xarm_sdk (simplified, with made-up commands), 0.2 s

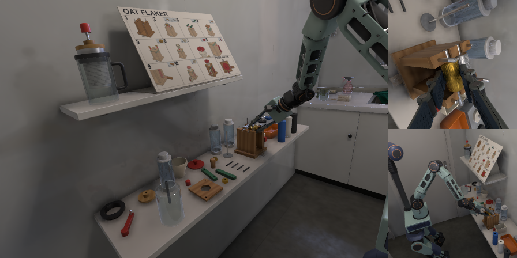R 590 -215 140, 74 -1 -67, 67 1 74, 29. Base. Camera 108 597 480, 71 -62 -33, -68 -73 -11
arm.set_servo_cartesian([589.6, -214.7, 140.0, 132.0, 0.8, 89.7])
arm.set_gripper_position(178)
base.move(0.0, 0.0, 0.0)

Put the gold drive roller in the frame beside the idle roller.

arm.set_servo_cartesian([589.5, -214.6, 140.9, 131.9, 0.7, 89.7])
arm.set_gripper_position(130)
